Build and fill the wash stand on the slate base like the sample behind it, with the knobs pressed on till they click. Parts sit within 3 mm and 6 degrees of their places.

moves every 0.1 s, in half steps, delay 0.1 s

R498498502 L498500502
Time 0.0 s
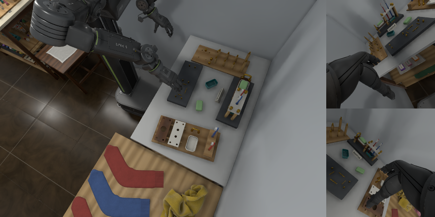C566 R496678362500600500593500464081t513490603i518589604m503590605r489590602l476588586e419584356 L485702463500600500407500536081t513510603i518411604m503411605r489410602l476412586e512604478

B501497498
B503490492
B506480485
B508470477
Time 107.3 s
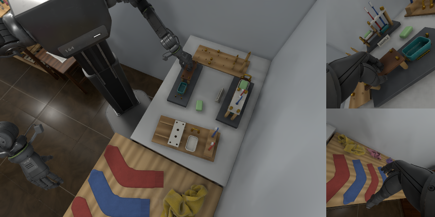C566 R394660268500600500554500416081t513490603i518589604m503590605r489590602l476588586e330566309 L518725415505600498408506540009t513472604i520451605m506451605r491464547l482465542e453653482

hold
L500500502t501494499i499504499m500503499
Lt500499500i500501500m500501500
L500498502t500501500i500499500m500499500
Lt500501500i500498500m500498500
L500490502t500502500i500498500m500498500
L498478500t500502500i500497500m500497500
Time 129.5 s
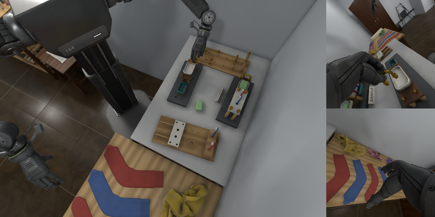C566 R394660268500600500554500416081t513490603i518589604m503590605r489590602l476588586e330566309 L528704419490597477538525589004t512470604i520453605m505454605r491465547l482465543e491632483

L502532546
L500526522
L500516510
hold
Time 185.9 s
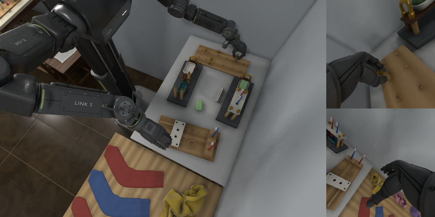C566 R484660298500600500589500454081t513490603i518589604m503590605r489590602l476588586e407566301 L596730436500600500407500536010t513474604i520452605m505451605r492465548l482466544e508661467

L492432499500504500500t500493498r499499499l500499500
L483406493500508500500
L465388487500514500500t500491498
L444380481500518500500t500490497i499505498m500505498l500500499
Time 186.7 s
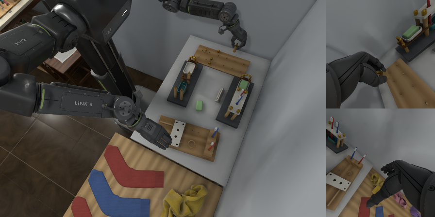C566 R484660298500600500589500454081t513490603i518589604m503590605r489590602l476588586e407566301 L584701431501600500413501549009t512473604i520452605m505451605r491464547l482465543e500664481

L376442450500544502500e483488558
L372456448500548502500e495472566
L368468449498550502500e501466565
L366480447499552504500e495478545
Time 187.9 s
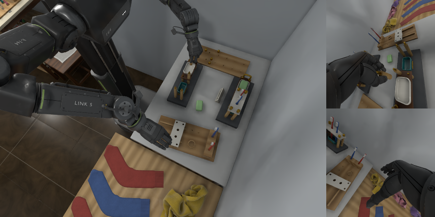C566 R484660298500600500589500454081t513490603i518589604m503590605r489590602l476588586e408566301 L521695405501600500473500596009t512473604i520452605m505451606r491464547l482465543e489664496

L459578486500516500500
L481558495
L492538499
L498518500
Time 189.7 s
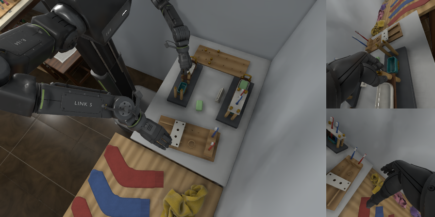C566 R484660298500600500589500454081t513490603i518589604m503590605r489590602l476588586e408566301 L513713402505600501484500599009t513473604i520452605m504452605r491464547l482465543e483668494

L498512502t500493498i499503499m501504498
L498510502
hold
hold
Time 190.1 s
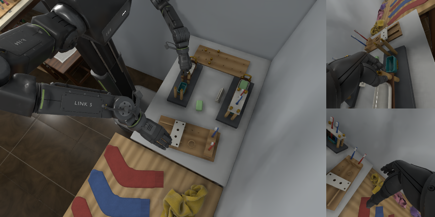C566 R484660298500600500589500454081t513490603i518589604m503590605r489590602l476588586e408566301 L513715402505600501484500599009t513473604i520452605m505451605r491464547l482465543e482668494

L498500502t500491497i499504499m500505497
Lt500490497m499506497
hold
hold
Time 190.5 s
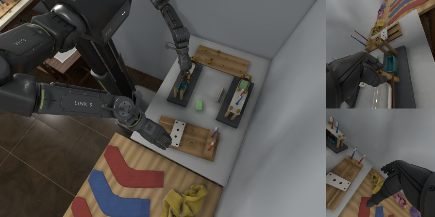C566 R484660298500600500589500454081t513490603i518589604m503590605r489590602l476588586e408566301 L513715402505600501484500599009t513473604i520452605m505451605r491464547l482465543e482668494

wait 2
Lt500490497i499505499
hold
Ri501500500r500491501l500498501 Li499505498
Rm501500500r500464495l502480506 Lt500489497
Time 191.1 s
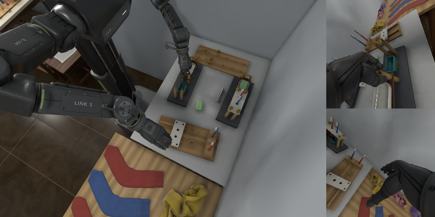C566 R484660298500600500589500454081t513490603i518589604m503590605r489590602l476588586e408566301 L513715402505600501484500599009t513473604i520452606m504452605r491464547l482465543e482668494

Ri502500500m502500500r502447473l505455497
Rr502458456l506449473
Rl503469461
Rr501497482l502491469
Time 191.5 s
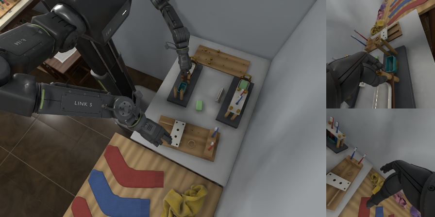C566 R484660298500600500589500454081t513490603i520589604m505590605r491534568l482534572e408566301 L513715402505600501484500599008t513473604i520452605m504452605r491464547l482465543e482668494

Rl500500489
Rr500501496l501500496
R496498499l500501498
R489496486498504498500r500500498l500500499
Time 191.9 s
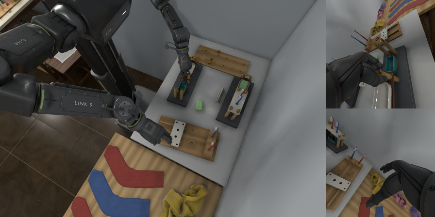C566 R484660298500600500589500454081t513489603i520589604m505590605r492534557l482532551e408566301 L513715402505600501484500599008t513473604i520452605m504452605r491464547l482465543e482668494

R475492462495512497500r500500499l500500499
R457492436491520493500e431530489
R438496419491528493500e404554485
R423512415493532493500e388582484
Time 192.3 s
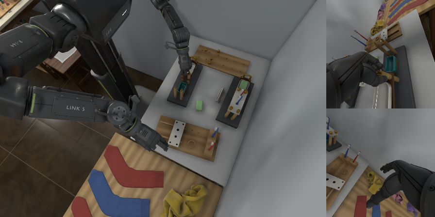C566 R480659291502600497585497448081t513489603i520589604m505590605r492534555l482532550e402567301 L513715402505600501484500599008t513473604i520452605m504451605r491464547l482465543e482668494

R421534426497532494500e388610486
R433560452501530496500e403640488
R462584492506522499500e429670489
R502602536512510502500e464688492 Le502498498
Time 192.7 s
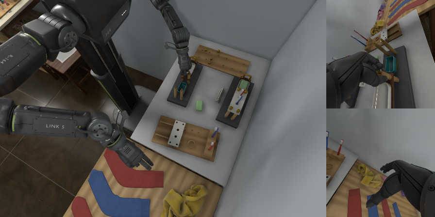C566 R468665279505600496574493433081t513489603i520589604m505590605r492534555l482532550e383583298 L512715402505600501484500599009t513473604i520452605m504451605r491464547l482465543e482668494

R546604580515494504500e507696495
R590590615515478504500e554684497
R619570642511466504500e591662501 L500500502
R633540654505458503500e618632505
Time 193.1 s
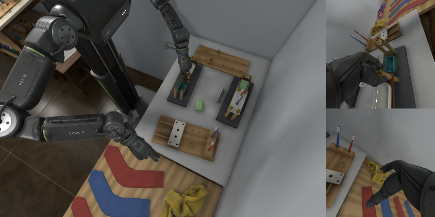C566 R475682291503600504577500436081t513489603i520589604m505590605r492534555l482532550e381615297 L512715402505600501484500599009t513473604i520452605m504451605r491464547l482465543e483668494

R629514655498454502500e629600509
R615496641492456501500e625568510
R590486617490462500500e609542510
R565484587492470499500e585524510
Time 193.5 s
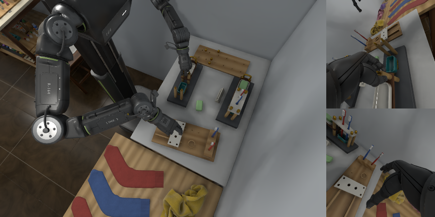C566 R497685316500600503590501457081t513489603i520589604m505590605r492534555l482532550e402634298 L513715402505600501484500599009t513473604i520452605m504451605r491464547l482465543e483668494

R537486555494482499500e552512508
R517492528498490500500
hold
Lt500489496m501505498
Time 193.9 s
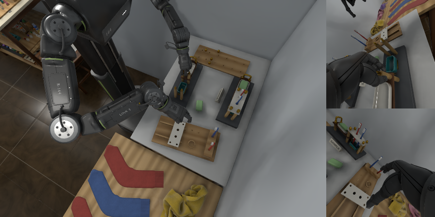C566 R504683325500600500594500467081t513489603i520589604m505590605r492534555l482532550e413637299 L513715402505600501484500599009t513473604i520452605m504451605r491464547l482465543e482668494

hold
hold
hold
hold
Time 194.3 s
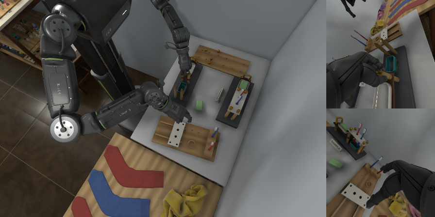C566 R504683325500600500595500467081t513489603i520589604m505590605r492534555l482532550e413637299 L513715402505600501484500599009t513473604i520452605m506451605r491464547l482465543e482668494

R496498503
hold
hold
hold
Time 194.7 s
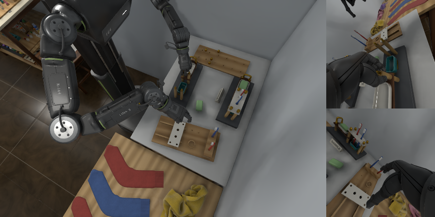C566 R503683325500600500594500467081t513489603i520589604m505590605r492534555l482532550e413637299 L513715402505600501484500599009t512473604i520452605m506451605r491464547l482465543e482668494

R498508500 Lt500493498i499503499m500504498
R496520499 Lt500498500i500501500m500501500
R495542495 Lt500501500i500499500m500499500
R495564493t500503501i500495501m500497500 L498498502t500501500i500498500m500499500
R494590489t500508501i500492501m500492500 L498488502t500502500i500498500m500498500
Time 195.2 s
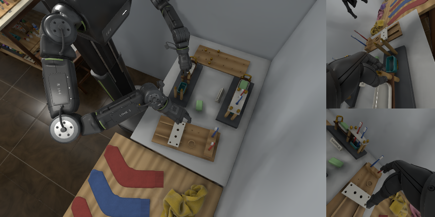C566 R503686324500600500595500467081t513489603i520589604m505590605r492534555l482532550e412638300 L513715402505600501484500599011t512474604i521452605m506450606r491464547l482465543e483668494

R494610489t500510501m500489500 L498476502t500502500i500497500m500498500
R494622489t500506500i500495500m500495500 L500452502t500505500i500493500m500493500r500500501l500500501
R492626489t500501500i500499500m500499500 L502436502500498500500i500493500r500501504l500502504
R492618489t500511501i500494501m500495500r500500499l500500499e505540528 L519432507500490500500t500502500m500496500r500501503l500501503
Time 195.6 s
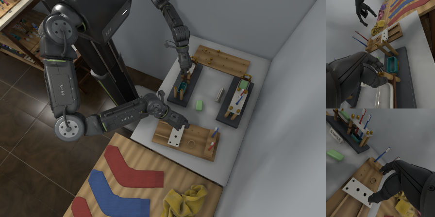C566 R503703322499600500595501467069t513499605i520580605m505580605r492534555l482532550e411644303 L513711402505600501484500599018t512477604i520447605m506446606r491464548l482465543e483667495

R494604489t500502500i500499500m500498500r500500501l500501500e508536525 L541442514500480502500r501502503l501501505
R495580493t500508500i500496500m500496500r500500499e510528521 L571458523500468502500r500502503
R497556496t500496499i500501499m500501500r500500501l500500501e507522517 L592472529498460502500r500501503l501501503
R498534500e504514513 L603486534498454502500
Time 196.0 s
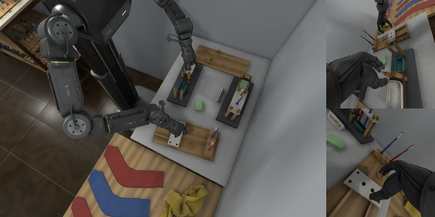C566 R502722320499600500595501467060t513504605i520577606m505577605r492534555l482533550e412650307 L519701404504600501474500597024t512479604i520442605m506442606r492467552l482467548e486666495

R498518502i500502500e503508508 L605494535498452500500r500500502l500500501
Re503504504 L601504534498452500500
R498502500 L601508532498450500500
R498500500500500498500 L601514532498450502500r500499501
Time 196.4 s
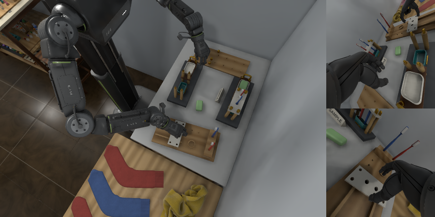C566 R502726320500600500595500467065t513501604i520578605m505578605r492534556l482533550e413652309 L536700409502600501450500586024t512479604i520442605m506442606r492467555l482467550e489666494

L603518532500450502500
L605526533500450500500
L605534533500452500500
L599544532500456500500
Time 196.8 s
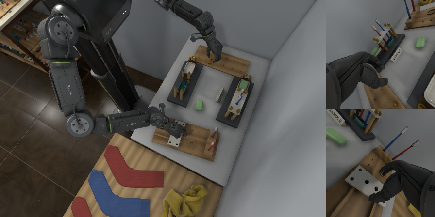C566 R502727320500600500595500467065t513501604i520578605m505578605r492534556l482533550e412652309 L554703414500600501427499568024t512479604i520442605m506442606r492466556l482467550e491667488

L584550529500462500500
L558546519500472498500
L530538511500482498500
L511524504
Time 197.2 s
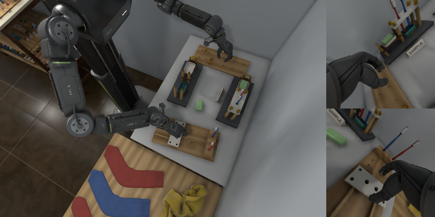C566 R502727320500600500595500467065t513501604i520578605m505578605r492534556l482533550e412652309 L569710419499600500413499550024t512479604i520442605m506442606r492466556l482467550e494668481

hold
hold
hold
hold
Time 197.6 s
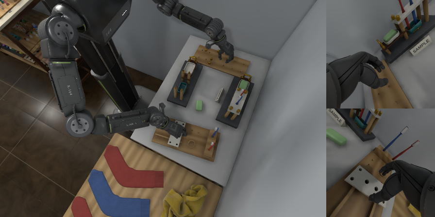C566 R502727320500600500595500467065t513501604i520578605m505578605r492534556l482533550e412652309 L571713419500600500411500546024t512479604i520442605m506442606r492466556l482467550e494668480

hold
R498506502
R498516502
R498532502
R498542502
R498542502500502500500
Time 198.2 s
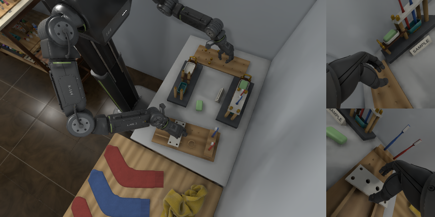C566 R502729320500600500595500467065t513501604i520578605m505578605r492534556l482533550e413653310 L571713419500600500411500546024t512479604i520442605m506442606r492466556l482467550e494668480

R498532502
R498518502
hold
hold
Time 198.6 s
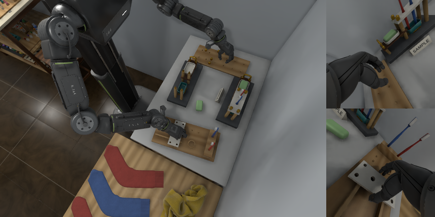C566 R502735320500600500594500467065t513501604i520578605m505578605r492534556l482533550e414656313 L571713419500600500411500546024t512479604i520442605m506442606r492466556l482467550e494668480

Rt500504500i500498500m500497500
Rt500507500i500496500m500495500
Ri500496500m500495500
Rt500506500i500496500m500495500
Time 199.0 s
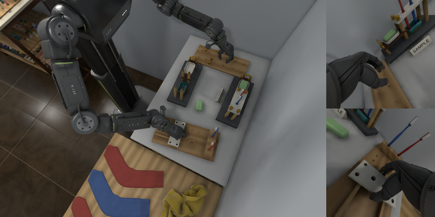C566 R502736320500600500594500467057t513505604i520575605m505575605r492534556l482533550e414657313 L571713419500600500411500546024t512479604i520442605m506442606r492466556l482467550e494668480

Rt500501500i500496500m501500500
Rt500502500i500499500m500499500
Rt500507500i500498500m500497499r500500499l501500499
Rt500513500i500496500m500495499r500500497l501500498
Rt501514499i500495500m500494499
Rr500500497l501500498
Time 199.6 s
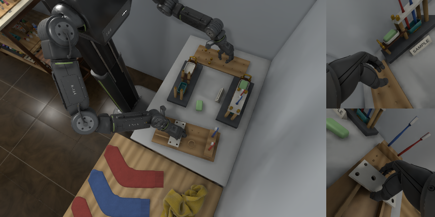C566 R502736320500600500594500467054t513507604i520574605m505574605r492534555l482533550e414657313 L571713419500600500411500546024t512479604i520442605m506442606r492466556l482467550e494668480

Rt501513499i499494500m499493499l500500498
Ri499493500r500500498l500500498
Rr500500498l500500498
hold
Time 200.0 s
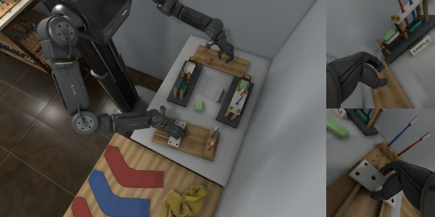C566 R502736320500600500594500467054t513508604i520574605m505574605r492533551l482533546e414657313 L571713419500600500411500546024t512479604i520442605m506442606r492466556l482467550e494668480

Rr500500498l500501498
R498494500
R498484500
R503464504t500513499r500501498l500501498
R512442510
R529424526e518480485
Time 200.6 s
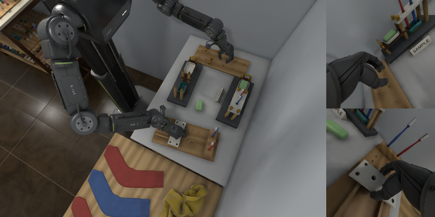C566 R502734320500600500594500467054t513508604i520574605m505574605r492534549l482534544e414656312 L571714419500600500411500546024t512479604i520442605m506442606r492466556l482467550e494668480

R548414545e537486492
R562414567500502500500m501493500r499501499e556496505
R567420584e568506519
R565426599500504500500
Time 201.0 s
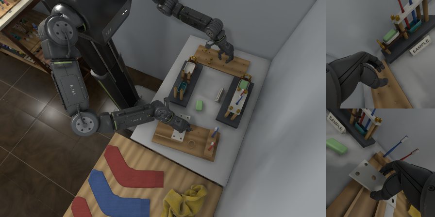C566 R510719328500600500594500466054t513508604i520574605m505574605r492535547l482535543e421654311 L570714419500600500411500546024t512479604i520442605m506442606r492466556l482467550e494668480

R557434608
R546440616500504500500
R532446622500504500500
R517452629500504500500e564520556
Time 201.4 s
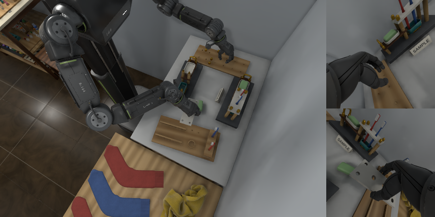C566 R519709343500600500593500464054t513508604i520574605m506574605r491535547l482535543e430656317 L571714419500600500411500546024t512479604i520442605m506442606r492466556l482467550e494668480

R502458633500504500500e565508550
R488464634e599446512
R474474624502502500500e634380488
R463486606500504500500e652340489
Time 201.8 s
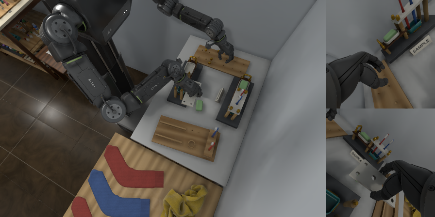C566 R521702366500600500593500462054t513508604i520574605m506574605r491535547l482535543e441657324 L571713419500600500411500546024t512479604i520442605m506442606r492466556l482467550e494668480

R453502585e639348517
R451514571e611384544
R458522552e575424546
R469528532501502504500e543466539
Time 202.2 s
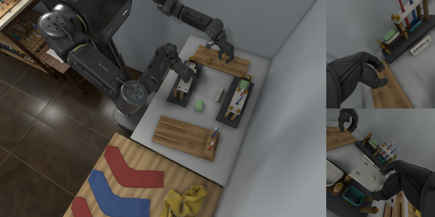C566 R515701383501600500592499461054t513508604i520574605m506574605r491535547l482535543e465634326 L571714419500600500411499546024t512479604i520442605m506442606r492466556l482467550e494668480

R482524513
R492518503500502502500
L498498498
R498504500
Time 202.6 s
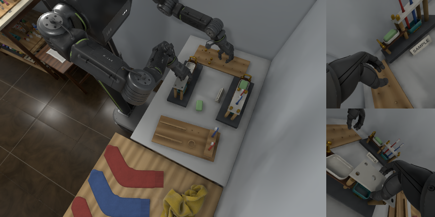C566 R511705387500600500592500460054t513508604i520574605m506574605r491535547l482535543e470630330 L571714419500600500411500546024t512479604i520442605m506442606r492466556l482467550e494668480

hold
hold
hold
hold
hold
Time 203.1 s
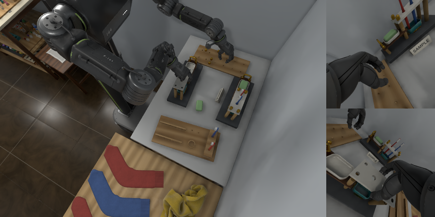C566 R511706388500600500591500460054t513508604i520574605m506574605r491535547l482535543e470630331 L571714419500600500411500546024t512479604i520442605m506442606r492466556l482467550e494668480

hold
R497498496
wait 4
R494500499498500500500
R494500499496498501500t501513499i500494500m499493499r500501500
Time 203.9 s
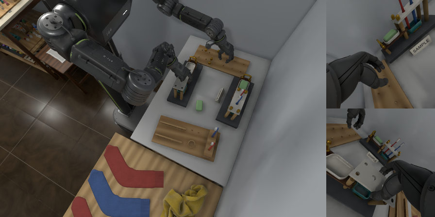C566 R511706387500600500591500460054t513508604i520574605m506574605r491535547l482535543e470630331 L571714419500600500411500546024t512479604i520442605m506442606r492466556l482467550e494668480

R494502499
R496502499
R496506499498500500500
R498510498
